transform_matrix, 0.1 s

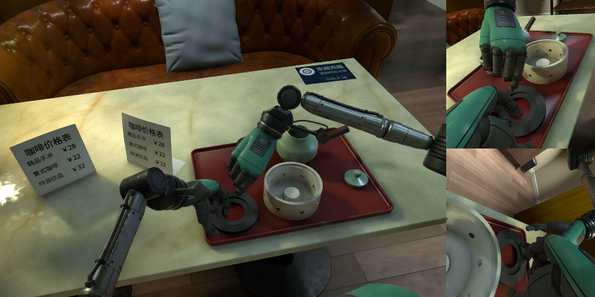R 561 137 61, 25 26 -93, -68 74 2, 24, tips 15 20 125, 15 74 126, 6 44 74, -10 40 66, -22 40 59. L 494 220 46, -29 -24 -93, -69 72 2, 26, tips 15 -18 125, 15 -75 125, 6 -43 74, -10 -40 66, -21 -39 59. Base. Camera 76 341 651, 70 -23 -67, -35 -94 -4
right matrix: -0.691 -0.677 0.252 0.561 -0.625 0.736 0.261 0.137 -0.362 0.023 -0.932 0.061; gripper: 0.024; thumb: 0.015 0.020 0.125; index: 0.015 0.074 0.126; middle: 0.006 0.044 0.074; ring: -0.010 0.040 0.066; little: -0.022 0.040 0.059
left matrix: -0.667 -0.689 -0.285 0.494 -0.645 0.725 -0.241 0.220 0.373 0.024 -0.928 0.046; gripper: 0.026; thumb: 0.015 -0.018 0.125; index: 0.015 -0.075 0.125; middle: 0.006 -0.043 0.074; ring: -0.010 -0.040 0.066; little: -0.021 -0.039 0.059
base: 0.000 0.000 0.000

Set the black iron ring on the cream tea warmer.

right matrix: -0.668 -0.702 0.246 0.562 -0.649 0.712 0.270 0.139 -0.365 0.020 -0.931 0.048; middle: 0.006 0.044 0.075; little: -0.021 0.040 0.059
left matrix: -0.667 -0.688 -0.287 0.493 -0.644 0.726 -0.242 0.219 0.375 0.024 -0.927 0.046; gripper: 0.027
